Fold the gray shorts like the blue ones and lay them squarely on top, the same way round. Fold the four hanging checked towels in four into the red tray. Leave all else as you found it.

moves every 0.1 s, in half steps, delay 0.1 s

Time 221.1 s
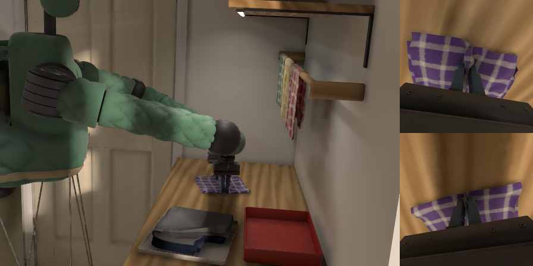C514 R530689735500600500401500489008e513597614 L525689776500600500599500511011e416595828

hold
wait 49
R498500496 L498498498
R498494496 L498494498
R498486496e499494512 L498484498
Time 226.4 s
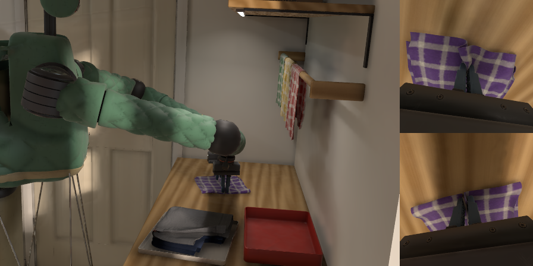C514 R530688735500600500401500489008e513597614 L525689776500600499599500511004e416595828

R498478496 L498474498
R498466496 L498464498
R496460496 L498458498
R498448498 L500448498e510482499
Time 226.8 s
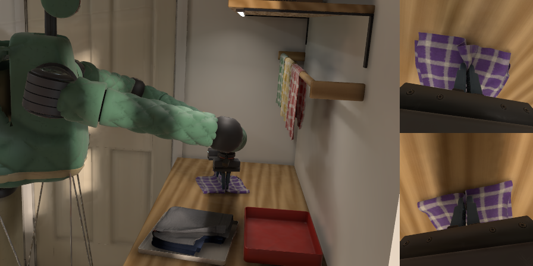C514 R530684735500600500401500489005e514594613 L525684776500600499599500511004e415593829

R500438498 L500438498
R498426498 L500428498
R496426496e505470506 L498424498
R498424498e505466508 L498424498
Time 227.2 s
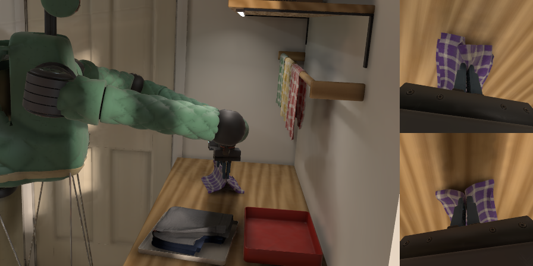C514 R530671735500600500401500489005e516588612 L525671776500600499599500511004e414588830

R500430498e503472510 L498430498
R499442494500502498500e502478502 L499444494502502498500
R501454486500502496500 L503452488502502496500
R501462468500504496500 L503462468502504496500
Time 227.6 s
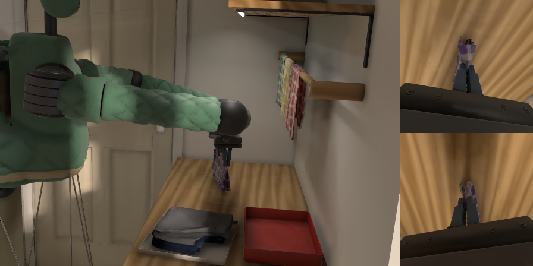C514 R530658734501600500401501490005e517579610 L526658775501600500599499510004e413584832

R503464448501504494500 L507464447499504494500
R506468425501504494500 L512468427499504494500e541498482
R506468411499504494500 L512468413501504494500
R507472399499506494500e505482421 L515470400501506492500
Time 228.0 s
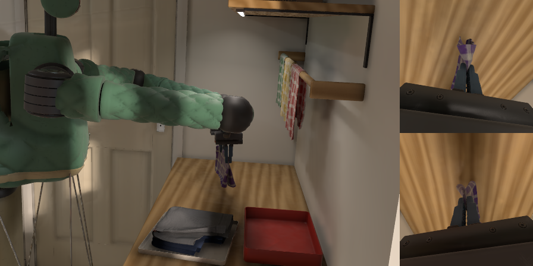C514 R531651722505600501400505493005e519575599 L528652764505600500600495507004e416582830

R507476391499506492500e502482409 L515476392501506492500
R509480391499504492500e498488408 L517480390499504494500
R509482393499504494500e494488408 L517484392499504494500
R509490395499504494500e490494411 L517488398501506492500
